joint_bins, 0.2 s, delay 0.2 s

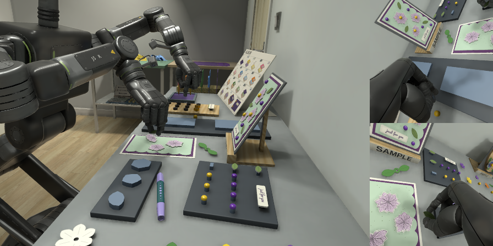R joints 91 41 -77 120 50 -103 92, 502 -157 73, 1 0 -100, 93 -35 1, 2, tips 15 34 124, 16 58 126, 6 44 67, -10 42 59, -21 41 54. L joints 136 47 -124 116 88 -42 35, 503 138 113, 0 -1 -100, -82 57 0, 0, tips 21 -44 80, 18 -46 124, 7 -44 75, -10 -40 66, -22 -39 60. Torso joints 179. Base. Camera 763 -785 325, -26 91 -32, 96 28 3

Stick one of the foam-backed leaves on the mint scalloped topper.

137 125 120 134 137 124 146 2 128 128 128 128 128 128 128 128 128 128 128 128 128 128 128 129 128 128 128 129 127 128 0 128 128 128 128 128 128 128 128 128 128 128 128 128 128 128 127 128 128 128
